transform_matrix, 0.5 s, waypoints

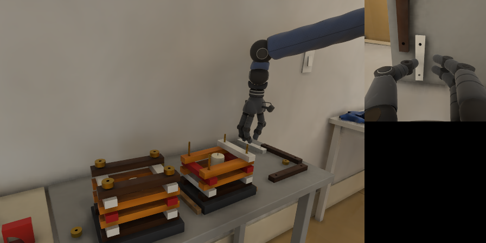R 718 -603 60, 0 1 -100, 22 98 1, 32, tips 0 -28 177, 15 27 178, -15 27 178. Base. Camera 261 379 456, 63 -72 -31, -75 -66 2
matrix: -0.976 0.220 -0.001 0.718 0.220 0.975 0.011 -0.603 0.003 0.011 -1.000 0.060; gripper: 0.032; thumb: 0.000 -0.028 0.177; index: 0.015 0.027 0.178; middle: -0.015 0.027 0.178
base: 0.000 0.000 0.000

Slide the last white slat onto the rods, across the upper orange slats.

matrix: -0.975 0.220 0.006 0.723 0.220 0.975 0.005 -0.621 -0.004 0.006 -1.000 0.049; index: 0.015 0.026 0.178; middle: -0.015 0.026 0.178
